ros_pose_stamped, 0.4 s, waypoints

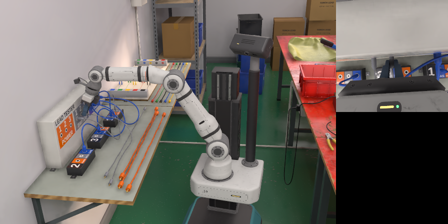R 188 -652 158, 6 -40 -91, -99 -14 0, 11. Base. Camera 1663 315 897, -86 -31 -41, -31 95 -5
pose: {position: {x: 0.1882, y: -0.6515, z: 0.1584}, orientation: {x: 0.740, y: -0.640, z: 0.157, w: 0.136}}
gripper: {position: 0.0115}
base: {forward: 0.0000, left: 0.0000, turn_left: 0.000}

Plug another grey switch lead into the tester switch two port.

pose: {position: {x: 0.1882, y: -0.6513, z: 0.1576}, orientation: {x: 0.738, y: -0.638, z: 0.162, w: 0.144}}
gripper: {position: 0.0005}
base: {forward: -0.0001, left: 0.0000, turn_left: 0.000}
